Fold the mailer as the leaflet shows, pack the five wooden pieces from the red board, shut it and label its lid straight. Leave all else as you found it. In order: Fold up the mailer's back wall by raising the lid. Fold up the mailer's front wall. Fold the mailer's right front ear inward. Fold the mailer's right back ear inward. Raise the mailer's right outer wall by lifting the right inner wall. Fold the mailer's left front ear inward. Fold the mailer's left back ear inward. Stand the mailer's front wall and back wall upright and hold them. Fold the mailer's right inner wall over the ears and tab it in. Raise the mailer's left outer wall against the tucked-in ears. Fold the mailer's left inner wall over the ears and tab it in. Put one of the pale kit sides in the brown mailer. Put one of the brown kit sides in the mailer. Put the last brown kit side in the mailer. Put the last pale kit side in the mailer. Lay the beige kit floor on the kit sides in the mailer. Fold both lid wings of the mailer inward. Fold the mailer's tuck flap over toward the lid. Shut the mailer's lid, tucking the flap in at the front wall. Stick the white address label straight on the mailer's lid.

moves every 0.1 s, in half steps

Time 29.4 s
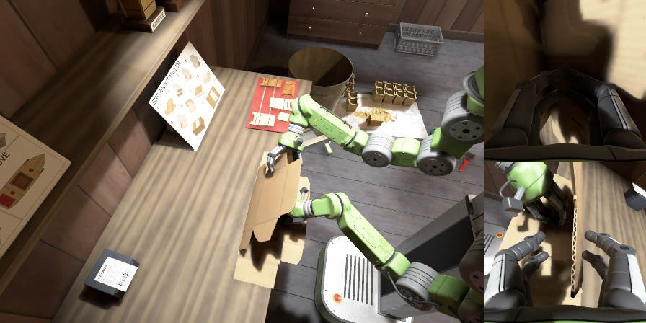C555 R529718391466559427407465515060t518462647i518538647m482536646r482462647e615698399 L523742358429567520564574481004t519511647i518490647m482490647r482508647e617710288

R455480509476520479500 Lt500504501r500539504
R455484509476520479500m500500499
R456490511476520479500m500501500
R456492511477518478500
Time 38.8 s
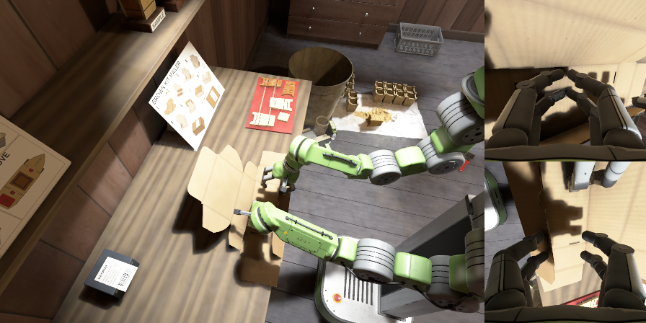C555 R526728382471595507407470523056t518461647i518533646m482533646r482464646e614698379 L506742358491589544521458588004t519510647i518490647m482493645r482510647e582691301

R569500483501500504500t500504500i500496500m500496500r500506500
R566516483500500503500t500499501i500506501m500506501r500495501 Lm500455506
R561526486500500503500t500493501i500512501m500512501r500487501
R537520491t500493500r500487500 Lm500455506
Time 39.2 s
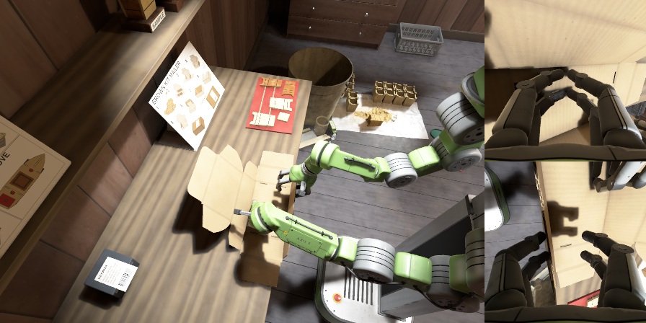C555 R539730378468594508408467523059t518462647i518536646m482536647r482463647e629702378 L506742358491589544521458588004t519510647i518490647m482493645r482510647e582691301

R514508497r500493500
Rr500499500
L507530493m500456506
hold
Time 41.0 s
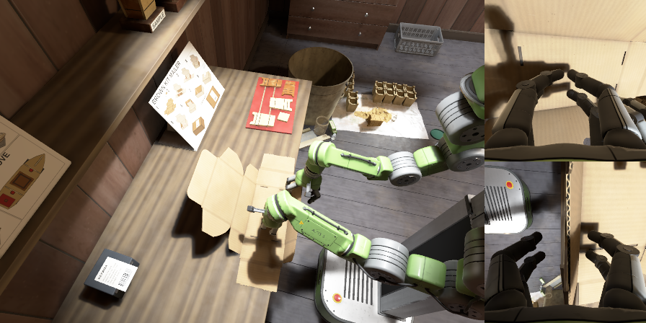C555 R549741378484598493404486522070t518457647i518543646m482543646r482457647e633702380 L519737351492597525521477595004t519510647i518490647m482456652r482510647e590690300

L567514476479500499500m500533495
R506500497500502500500 L556516482483502498500m500528495
R515502493500504500500 L538508487491506497500
R520500488500506500500 L524502490499510499500m500507498
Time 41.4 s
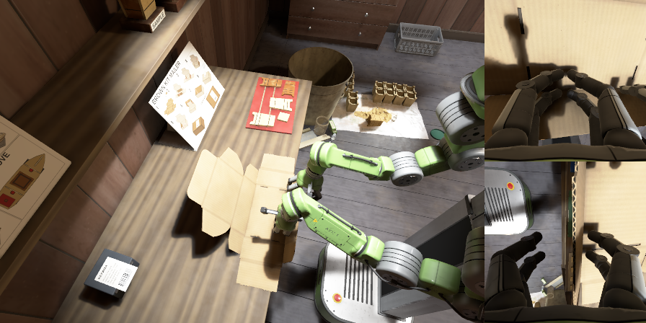C555 R551742377484599493404486524070t518457647i518543646m482543646r482457647e634702380 L529739347493598516523486596004t519510647i518490647m482488647r482510647e598691298

R522500485500506500500 L521500490500510500500
R522500485500506500500 L520500488500510500500
R524500487500508500500 L521500490500510500500
R522500488500508500500 L515500493500506500500
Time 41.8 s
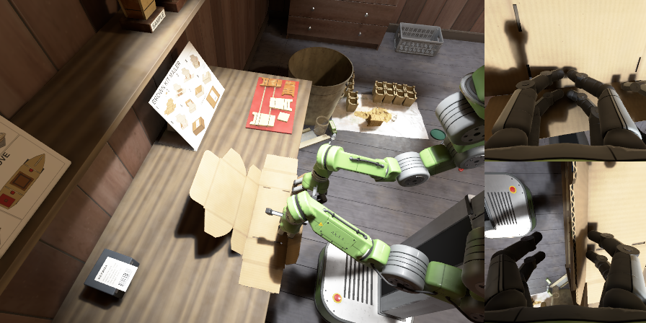C555 R556741374484598494405486529070t518457647i518543646m482543646r482457647e639702379 L533740345494598517530486594004t519510647i518490647m482490646r482510647e602691296

R522500488500506500500 L508498497
R510492498494504500500t500506500i500494500r500505500 L493492502503500500500
R486476517486502503500t500511500i500489500r500511500 L469482509511500500500
R478472534476498505500t500512500i500488500r500512500 L452480515517498500500
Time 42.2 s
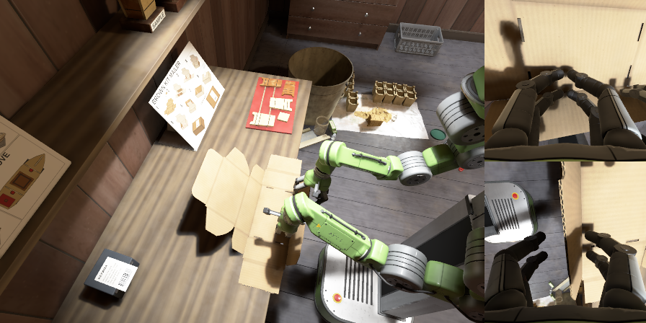C555 R555738375482598488406487533055t518465647i518536646m482544646r482463647e640701380 L529737346494597522530481593004t519510647i518490647m482490646r482510647e600691296

R487482543468496505500t500512500i500488500r500512500 L447488527520498500500
R501494548465496505500t500510500i500489500r500512500 L450498532520498500500
R512502551465498505500t500506499i500491498m500487499r500509498 L451502534521498501500
R517504549465498505500t500501500i500499500m500498500r500502500 L455510532521498501500
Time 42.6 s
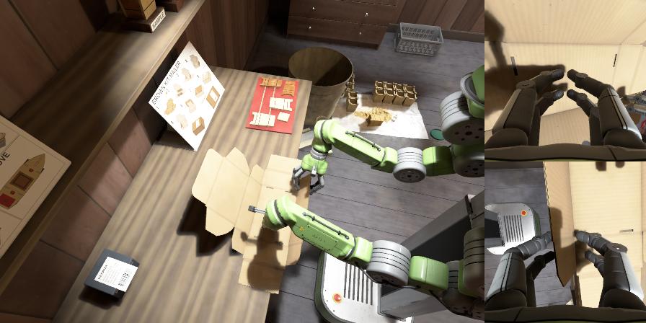C555 R556737385479590462406492533032t518476646i518524646m482538646r482476646e639700382 L518737354495593536529467590004t519510647i518490647m482490646r482510647e591690298

R518506548463496506500t500501500i500498500m500494500r500502500 L462524525520498502500
R518508548463496506500i500499501m500493500 L473532516516498501500
R518508548465498505500t500502500m500488500 L490528507
R516508546465498505500m500488500 L500522503
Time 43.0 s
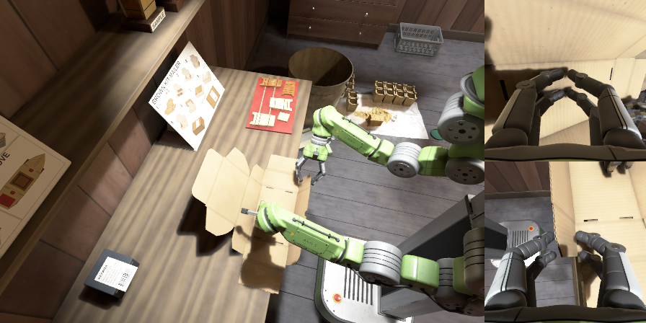C555 R559738395477576439405497532030t518477646i518523646m482530646r482477646e636699387 L513742357495590544528459587004t519510647i518490647m482493645r482510647e587692299

R516508546465496505500t500505499i500492498m500494499r500508498 L504524499
R515506536472496503500t500514495i500481493m500485495r500520493 L506522500m500495503
R507502518t500499500i500501500m500497500r500499500 L506520500500500500500m500492504
R501502504497500500500 Lm500490506
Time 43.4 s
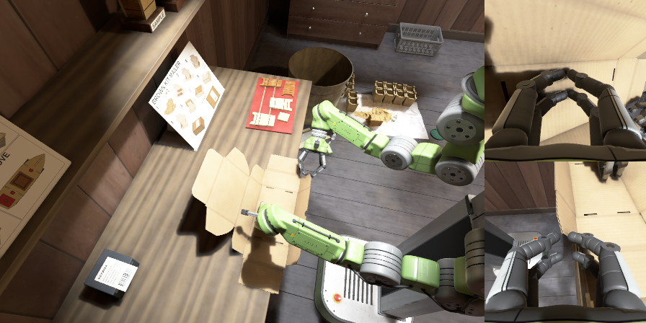C555 R561739400476564427405500531016t518483645i518515644m482520645r482485644e632697394 L513743357494590544528459587003t519510647i518491647m482497643r482511647e587692299

R499500499i500511504m500504503 L507518501i500499500m500488506
Rt500497501 Lm500486507
Rr500498501 Lm500485507
Lm500483508
R501498501 Lm500481508
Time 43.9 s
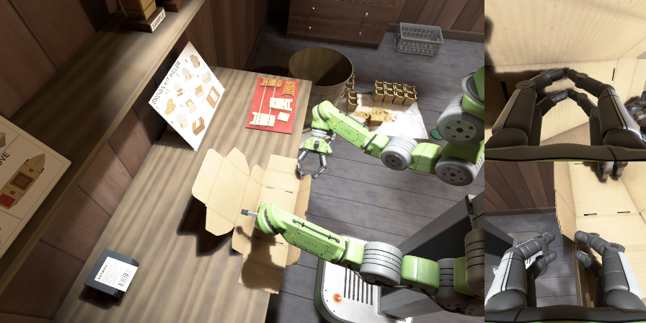C555 R561739400476564427405500531029t518477646i518522647m482523647r482477647e632697394 L513743357494590544528459587004t519510647i518490647m482497643r482511647e587692299

Lm500480508
Lm500479509
Lm500477509
Lm500476509
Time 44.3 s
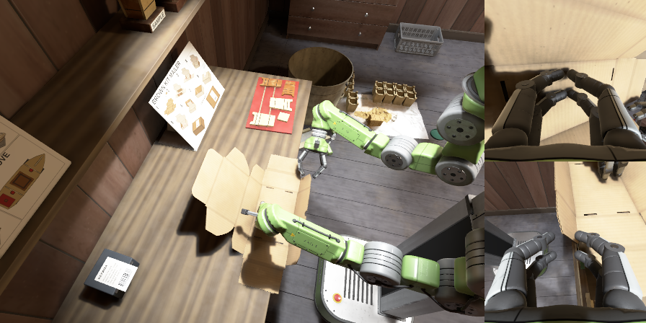C555 R561739400476564427405500531029t518477646i518522647m482523647r482477647e632697394 L513743357494590544528459587004t519510647i518490647m482496644r482511647e587692299

R499500499 Lm500475508
R490500487500494500500 Lm500474508
R478500476500490500500 Lm500473508
R460494489 Lm500472508
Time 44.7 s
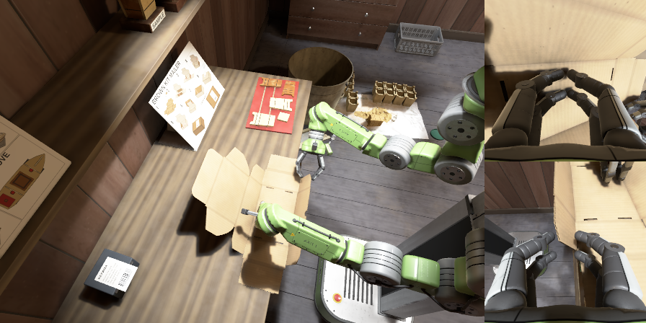C555 R558739397480564426404500527029t518477646i518522647m482523647r482477647e631697394 L513743357494590544528459587004t519510647i518490647m482495645r482511647e587692299

R448486505 Lm500471508
R439480508 Lm500470508
R439478500 Lm500469508
R440482484501500501500 Lm500468508
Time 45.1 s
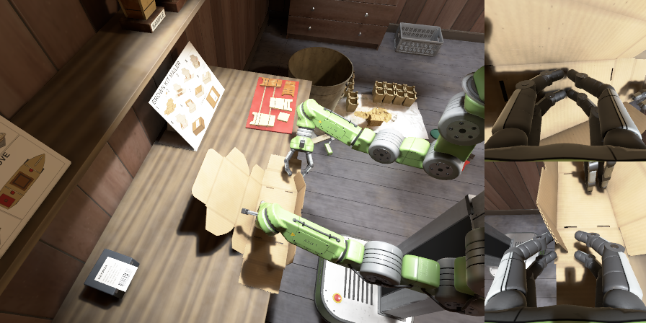C555 R546735398480564426403500526030t518476647i518522647m482523647r482477647e621694399 L513742357494590544528459587004t519510647i518490647m482494645r482511647e587692299

R444490471503498500500 Lm500467508
R452496457511492497500 Lm500467508
R462498444520484497500 Lm500466508
R475502437523482497500 Lm500465508
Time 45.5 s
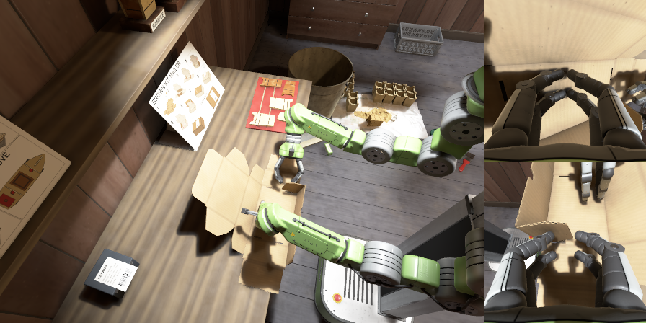C555 R537734389488571431402500517030t518477646i518522647m482523647r482477647e614693398 L513742357494590544528459587004t519510647i518490647m482494645r482511647e587692299

R487508435524482498500t501501500 Lm500464508
R506514436521484498500
R519516449517486497500t501498501i500503500m500503500r500497500 Lm500463508
R531508505506498497500t500496501
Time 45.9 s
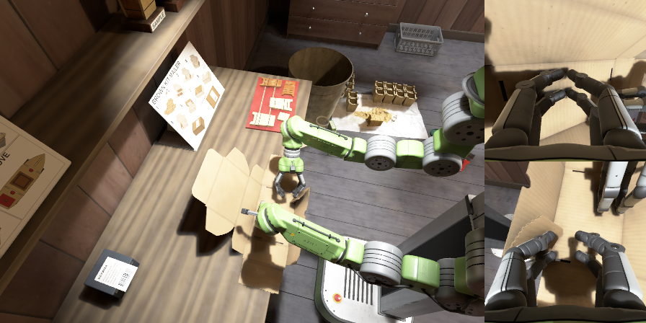C555 R539737378496580441400500507031t519477647i518524647m482524647r482476647e613693391 L513742357494589544528459587004t519510647i518490647m482494645r482511647e587692299

R537498566497512497500i500503500 Lm500462508
R540496594489526495500t499496500
R533494596483536492500 Lm500461508
R499488588481540490500t500499500 Lm500461507
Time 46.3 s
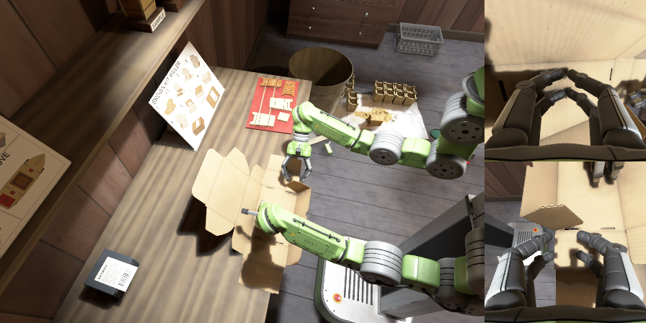C555 R546736397486575435404506527037t518473647i518526647m482526647r482474647e620692396 L513742357494589544528459587004t519510647i518490647m482493645r482511647e587692299

R460482576483540492500t500501500 Lm500460507
R430478561483540492500
R416478550483540492500
R409480543483542492500 Lm500460507
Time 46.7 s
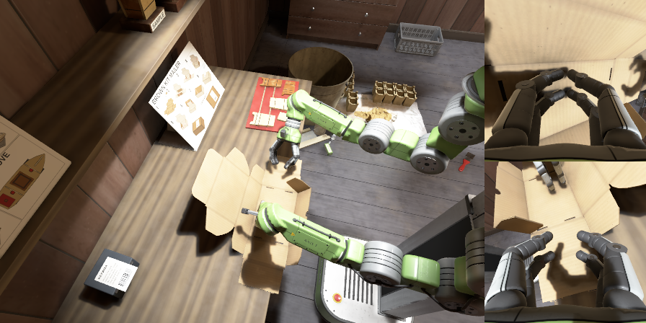C555 R531731410471567432416517552036t518474647i518526647m482526647r482474647e612688406 L513742358494589545528459587004t519510647i518490647m482493645r482511647e587692299

R409490537483542492500
R410518524486536495500
R417542512489530497500 Lm500459507
R442538486494520497500
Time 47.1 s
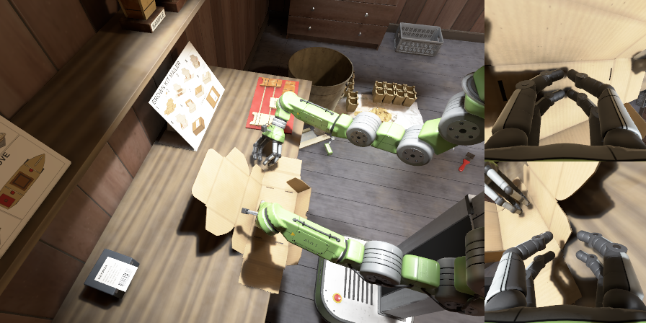C555 R513735415458561433432528568036t518474647i518526647m482526647r482474647e602686412 L513742358494589544528459587004t519510647i518490647m482492645r482511647e587692299

R468524464
R481516454
R488512455 Lm500458507
R511494469 Lm500458506
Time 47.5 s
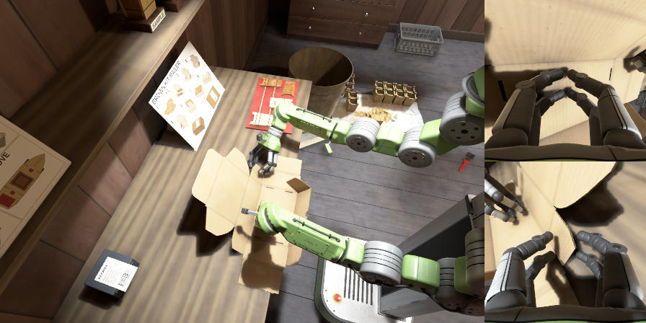C555 R510738406457562434433528569036t518474647i518526647m482526647r482474647e601689408 L513742358494589545528459587004t519510647i518490647m482493645r482511647e587692299

R538476481
R552470483501494504500 L504526496
R550472476503484506500
R545482465507476510500
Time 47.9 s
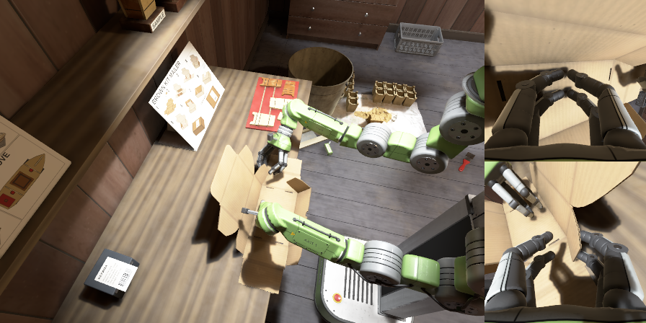C555 R521732402459562433428523565038t518474647i518528647m482526647r482474647e610691403 L513742358494589545528459587004t519510647i518490647m482491645r482511647e587692299

R536492454512470511500
R520500444520470508500i500497499
R502504441528478505500
R485510438530488504500i500496499 Lm500460507
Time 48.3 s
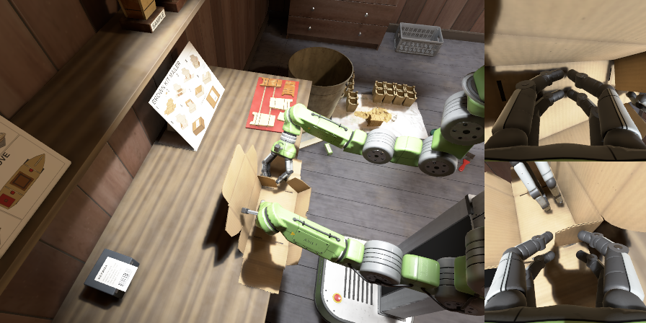C555 R524732391467571438416509554037t518474647i518527646m482526647r482474647e614692397 L513742358494589544528459587004t519510647i518490647m482491645r482511647e587692299

R475516440530494501500
R464522448525500499500
R460524458521502498500
R473516477i500500501 Lm500461507
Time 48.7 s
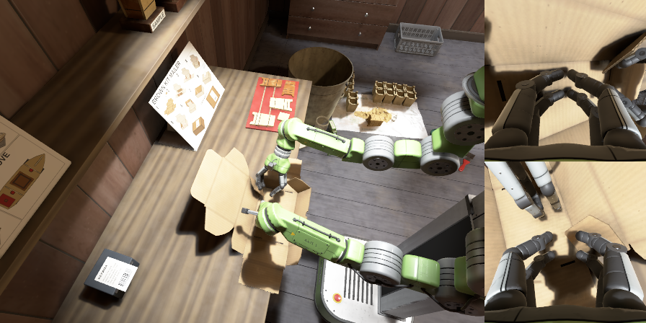C555 R517737381468581450416500554034t518474647i518524646m482526647r482474647e611693391 L513742358494589545528459587004t519510647i518490647m482491645r482511647e587692299

R489506492i500501501
R497502500500502500500
Ri500502501
hold
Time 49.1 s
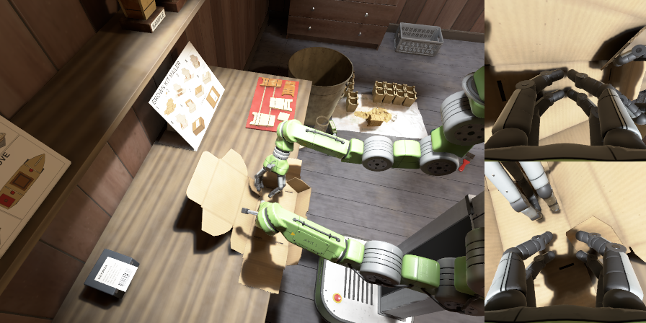C555 R517737381467581451416500555034t518474647i518524647m482526647r482474647e611693390 L513742358494589545528459587004t519510647i518490647m482491645r482511647e587692299

Ri500502501 Lm500462507
Ri500502500
R497502497i500502500
R497504497i500502500
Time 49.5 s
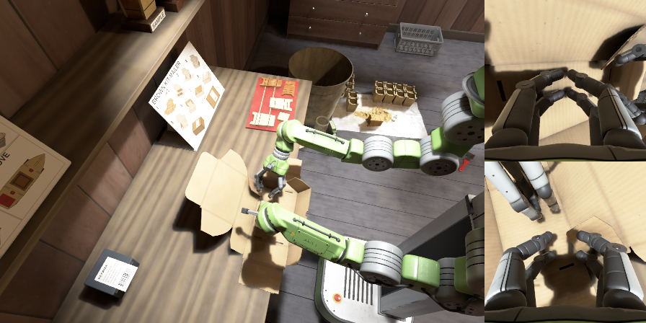C555 R517737381467581451417500555035t518474647i518525647m482526647r482474647e611693390 L513742358494589545528459587004t519510647i518490647m482492645r482511647e587692299

Ri500502500
Ri500502500 Lm500463508
hold
hold
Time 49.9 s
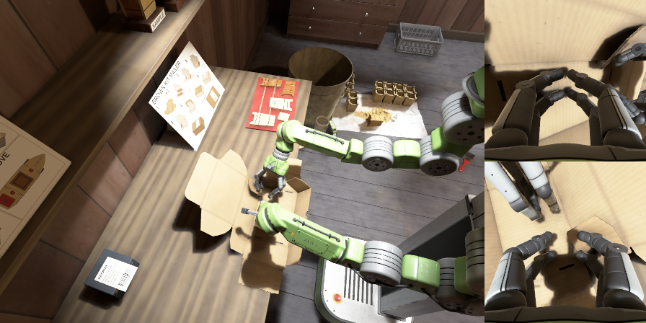C555 R517737381467581451416500555036t518474647i518526647m482526647r482474647e610693390 L513742358494589545528459587004t519510647i518490647m482492645r482511647e587692299

R522470515t500496500i500506500m500504500r500496500
R546440533i500507500
R558434547
R559446554500500497500i500501500
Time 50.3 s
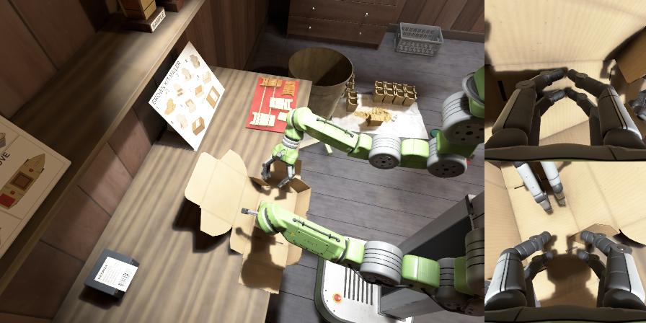C555 R526727389467581451417499555046t518470647i518532647m482530647r482470647e616691391 L513742358494589545528459587004t519510647i518490647m482492645r482511647e587692299

R553466557496510490500i500498500
R546484558490524482500 Lm500462507
R542494557487532476500
R539496554485536475500e514490514
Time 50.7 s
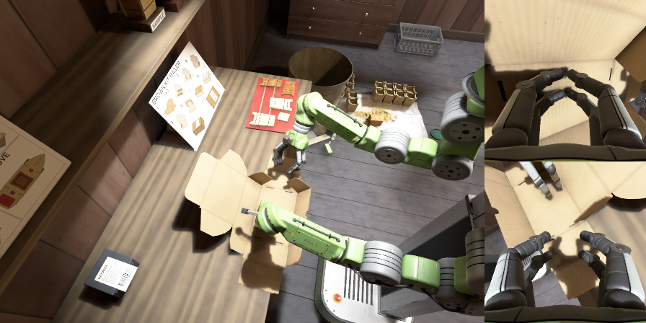C555 R537723401468581451429514569044t518470647i518530647m482530647r482470647e622687394 L513742358494589545528459587004t519510647i518490647m482492645r482511647e587692299

R539498552484540473500e512498514
R538500550485540472500e509500514 Lm500461507
R538502550485540472500e509496514
R541506547485540472500e510498513
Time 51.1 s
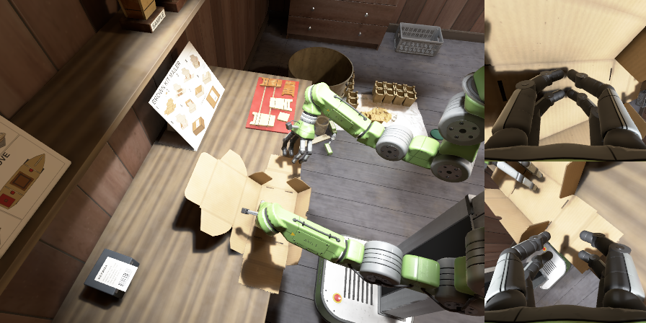C555 R546723412469581450458535584044t518470647i518530647m482530647r482470647e624687397 L513742358494589545528459587004t519510647i518490647m482492645r482511647e587692299

R543514542484538473500e513502510
R545522537484538473500e516502507
R544530532485540472500e518504501
R544538523485540472500e520514497
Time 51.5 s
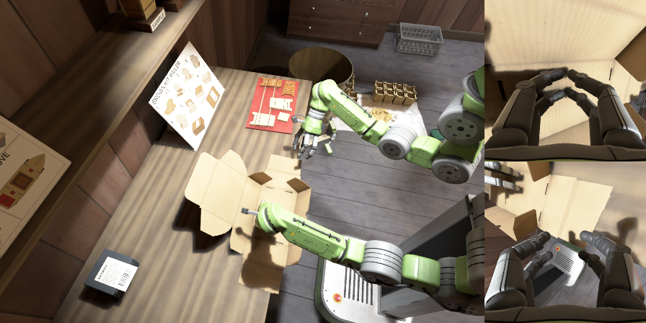C555 R556728420470581450492550586044t518470647i518530647m482530647r482470647e628687398 L513742358494589544528459587004t519510647i518490647m482492645r482511647e587692299

R539546518485540472500
R530554512485538475500
R520570508490526482500 Lm500461507
R510580501494514489500
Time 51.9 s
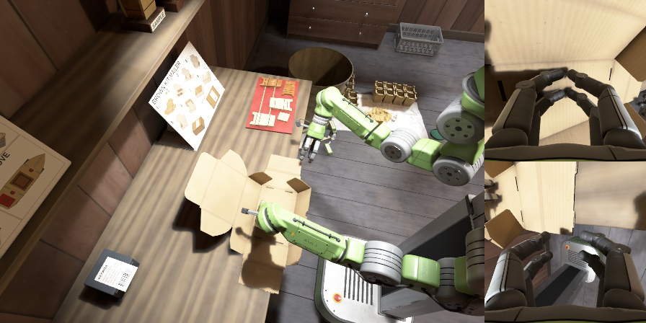C555 R562741422471581448519558579044t518470647i518530647m482530647r482470647e631691398 L513742358494589545528459587004t519510647i518490647m482492645r482511647e587692299

R497552483
R488518463501502499500
R483502451
R483500451
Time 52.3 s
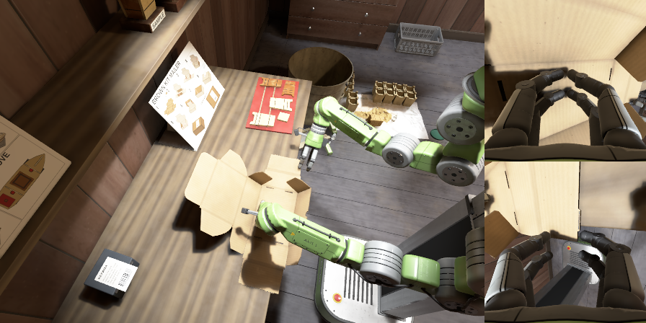C555 R560746415472581449522557579044t518470647i518530647m482530647r482470647e632694394 L513742358494589545528459587004t519510647i518490647m482492645r482511647e587692299

R488508469
R493514487
R497512497
hold
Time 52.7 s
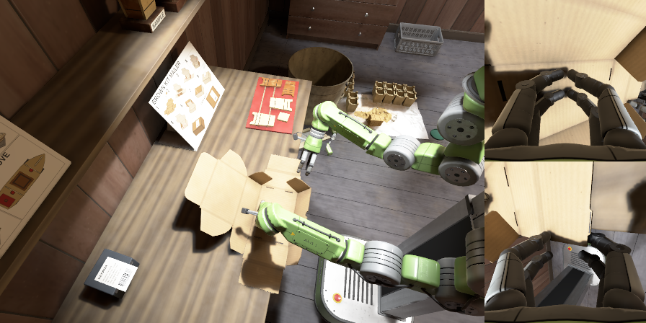C555 R559748412472581449521557579044t518470647i518530647m482530647r482470647e633695392 L513742358494589544528459587004t519510647i518490647m482492645r482511647e587692299

hold
Lm500460507
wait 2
R499464499
R497428500
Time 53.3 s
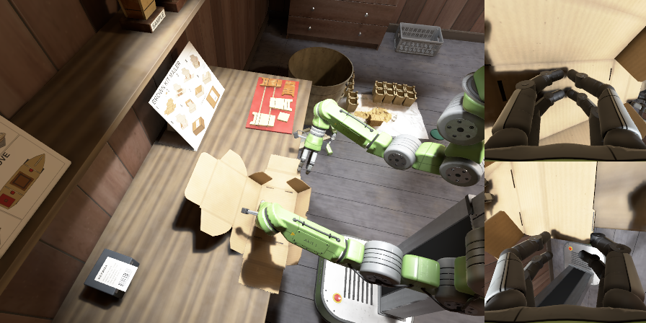C555 R559743412471581449521557579044t518470647i518530647m482530647r482470647e633694392 L513742358494589544528459587004t519510647i518490647m482492645r482511647e587692299

R484416496e489472506
R471420489e479482510
R460422484e475482512
R454426475e472482509
